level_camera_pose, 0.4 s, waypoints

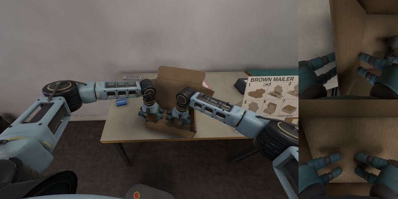R 166 557 347, 0 100 0, -97 0 26, 27, tips 19 -21 109, 19 22 109, -19 21 109, -19 -21 109. L 17 526 357, 11 99 -2, 96 -12 -26, 39, tips 19 28 112, 19 -27 112, -19 -27 112, -19 28 112. Base. Camera 553, 0 72 69, 100 0 0
R541639337500600500403500526027t500500500i500500500m500500500r500500500 L504631339511599498596488474039t500500500i500500500m500500500r500500500 B500500500

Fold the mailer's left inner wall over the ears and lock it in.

R542641337500600500403500526031t500498502i500502502m500503502r500499501 L503633340507600499596493474032i500505498m500505498
